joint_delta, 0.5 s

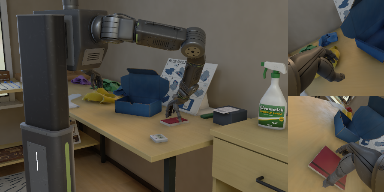R joints 78 60 -124 92 -46 22 104, 445 -267 26, -1 0 -100, 38 92 0, 81, tips 13 -13 102, 18 86 105, 3 93 104, -10 93 101, -24 85 87. L joints 99 66 -135 122 26 -39 96, 460 244 127, 0 -17 -98, -100 -1 0, 45, tips 13 -11 105, 18 -68 105, 3 -68 106, -10 -69 102, -23 -70 92. Torso joints 795. Base. Camera -928 -1033 478, 81 55 -21, 56 -83 0

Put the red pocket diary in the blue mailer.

R471492517481513495477496t500507502i500500501m500490501r500491501l500504497 L500500500500500500500499t500499500i501500500m500500500r500500500l500499500 B500500500
